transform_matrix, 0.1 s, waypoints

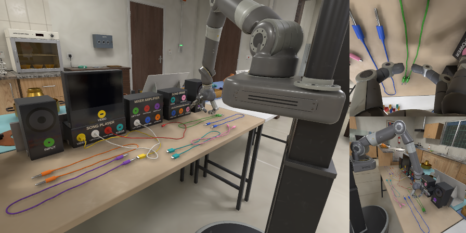R 424 -462 51, -2 -22 -98, 95 -30 5, 16, tips 0 -20 157, 30 124 157, 0 19 160, -30 125 157. Base. Camera -7 718 437, 47 -82 -32, -86 -51 4
matrix: 0.305 0.952 -0.019 0.424 0.928 -0.302 -0.219 -0.462 -0.214 0.049 -0.976 0.051; gripper: 0.016; thumb: 0.000 -0.020 0.157; index: 0.030 0.124 0.157; middle: 0.000 0.019 0.160; ring: -0.030 0.125 0.157
base: 0.000 0.000 0.000

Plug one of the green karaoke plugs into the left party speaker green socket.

matrix: 0.304 0.952 -0.023 0.426 0.928 -0.301 -0.220 -0.462 -0.216 0.045 -0.975 0.028; thumb: 0.000 -0.020 0.158
base: 0.000 0.000 -0.001
